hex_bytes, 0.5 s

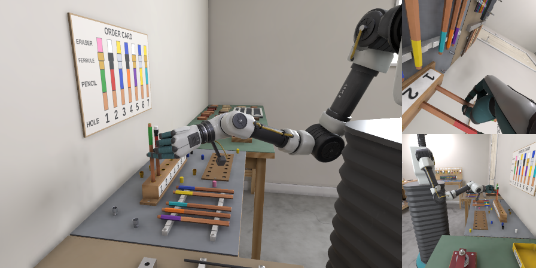R -136 236 686, -96 21 18, -18 2 -98, 0, tips 16 36 124, 16 58 125, 6 44 67, -10 42 59, -22 40 54. Base. Camera 1254, 0 26 97, 100 1 0

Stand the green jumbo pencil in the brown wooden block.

97080A84B800800800FFF800800800800800800800800800800800800800800800800800800
